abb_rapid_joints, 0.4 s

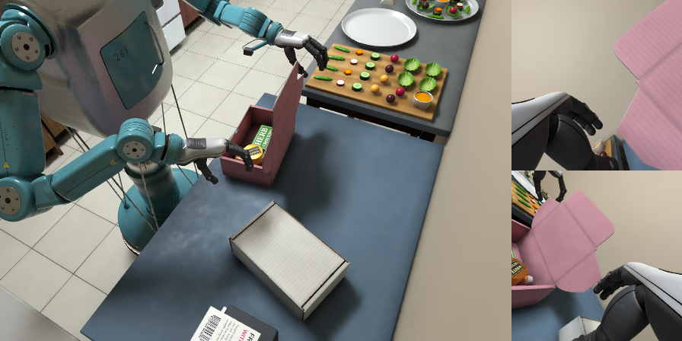R joints 17 43 -17 126 36 -55 7, 497 -208 164, 39 10 -92, 78 49 39, 72, tips 16 3 124, 22 91 126, 4 90 125. L joints 25 38 -31 116 -3 -45 49, 579 198 183, 62 -14 -77, -77 9 -64, 47, tips 15 -16 125, 21 -77 125, 4 -78 126. Torso joints 325. Base. Camera 763 -639 790, -26 57 -78, 93 36 -5
T_ROB_R: MoveAbsJ [17.4,42.9,-17.0,125.8,36.0,-55.5,6.9], vmax, fine, tool0;
T_ROB_R: g_MoveTo 72.4;
T_ROB_R: Set_thumb [15.5,3.2,124.5];
T_ROB_R: Set_index [21.5,90.7,125.6];
T_ROB_R: Set_middle [4.4,90.4,125.4];
T_ROB_L: MoveAbsJ [25.4,38.0,-30.8,116.0,-2.8,-44.5,49.0], vmax, fine, tool0;
T_ROB_L: g_MoveTo 46.6;
T_ROB_L: Set_thumb [15.3,-15.7,124.7];
T_ROB_L: Set_index [20.9,-76.8,125.5];
T_ROB_L: Set_middle [4.0,-77.7,125.7];
Set_torso [324.8];
Set_base [0.0,0.0,0.0];

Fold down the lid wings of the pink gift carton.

T_ROB_R: MoveAbsJ [17.1,27.5,-14.8,120.0,16.3,-49.5,15.2], vmax, fine, tool0;
T_ROB_R: g_MoveTo 72.2;
T_ROB_R: Set_thumb [15.5,3.5,124.5];
T_ROB_R: Set_index [21.5,90.1,125.6];
T_ROB_R: Set_middle [4.5,90.3,125.5];
T_ROB_L: g_MoveTo 46.0;
T_ROB_L: Set_index [20.9,-76.8,126.0];
T_ROB_L: Set_middle [4.0,-77.6,125.7];
Set_base [0.1,0.0,0.0];
